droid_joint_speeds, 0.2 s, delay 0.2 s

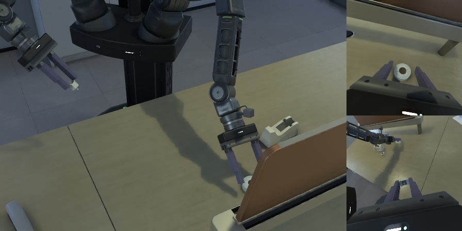R joints -22 38 -19 85 40 64 -91, 564 30 235, -4 69 -72, 98 -13 -18, 30. L joints 47 41 10 96 29 -28 -44, 591 617 47, 58 53 -62, 67 -74 0, 72. Torso joints 528. Camera 1389 619 920, -73 -23 -65, -31 95 1

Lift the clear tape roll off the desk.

[0.00, 0.00, 0.00, 0.00, 0.00, 0.00, 0.00, 1.00, 0.02, 0.13, 0.00, -0.11, -0.08, -0.02, 0.04, 0.35, 0.000]
